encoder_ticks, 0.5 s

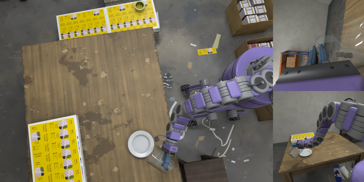R joints -34 25 15 20 112 21 84, 644 428 219, 40 90 -19, 29 -32 -90, 12. Torso joints 176. Base. Camera 782 269 1561, -3 -21 -98, -99 13 0
1665,2335,2217,2280,3322,2291,2998,12,176,0,0,2048

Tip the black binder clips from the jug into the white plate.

1669,2335,2217,2280,3317,2292,2998,0,176,0,0,2048
